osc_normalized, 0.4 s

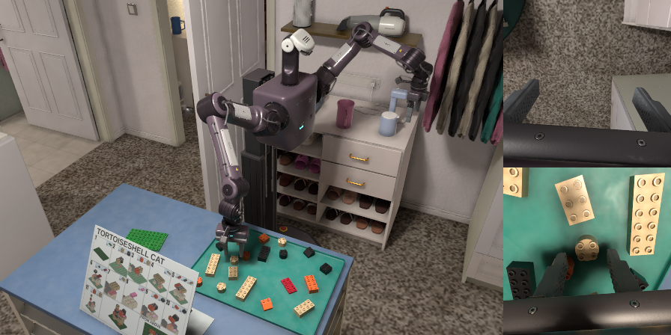R 177 -606 896, 0 0 -100, -91 -42 0, 46. L 492 323 1138, 0 0 -100, 0 100 0, 110. Base. Camera 883 -1458 2036, -48 67 -57, 82 57 -3

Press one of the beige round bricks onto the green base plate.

[0.003, -0.001, -0.094, 0.000, 0.000, 0.000, 0.17, 0.000, 0.000, 0.000, 0.000, 0.000, 0.000, -1.00, 0.000, 0.000, 0.000]
